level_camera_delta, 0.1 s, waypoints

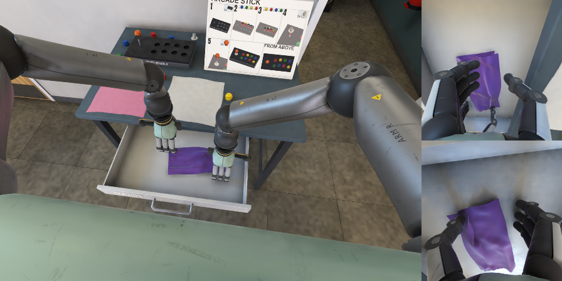R 46 750 313, -1 100 0, -15 0 -99, 91, tips 0 -59 144, 23 50 147, 0 50 146, -23 49 147. L -152 675 384, 0 100 -1, 15 1 99, 44, tips 0 32 145, 23 -30 147, 0 -30 147, -23 -31 147. Base. Head 8 60. Camera 1476, 0 87 50, 100 0 0

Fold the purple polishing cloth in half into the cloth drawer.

R500500498498500500493t500508501i500500500m500500500r500500499 L500501500499500500501t500501500i500500500m500499499r500500500 E500499
